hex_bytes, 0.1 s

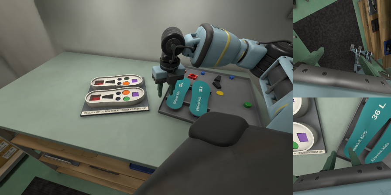R 79 349 393, 0 100 -1, 96 0 27, 39. L -514 103 -225, 0 100 0, 75 0 66, 110. Base. Head -41 44. Camera 423, 0 69 72, 100 0 0

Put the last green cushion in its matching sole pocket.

7A99197FB80780F7B8A5A800800800800800800000800800800800800
